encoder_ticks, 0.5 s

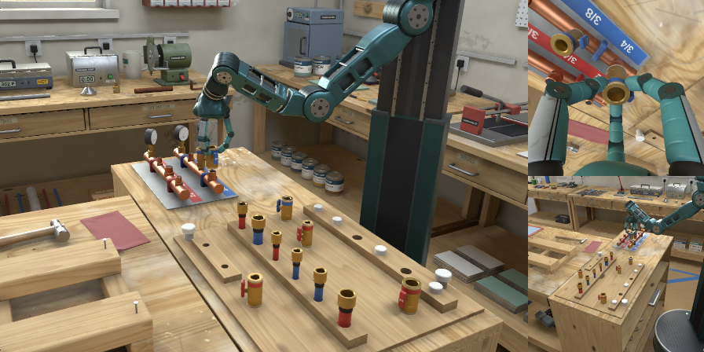R joints 45 41 79 -37 -100 -124, 408 -412 137, 1 1 -100, 39 92 1, 27, tips 0 -21 152, 19 11 151, -19 11 152. Torso joints 727. Base. Camera 1513 369 594, -81 -45 -37, -49 87 3
2556,2517,2944,1632,906,632,27,0,-21,152,19,11,151,-19,11,152,727,0,0,2048

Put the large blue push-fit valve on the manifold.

2557,2500,2922,1637,939,656,23,0,13,129,-19,-11,119,20,-14,117,727,0,0,2048
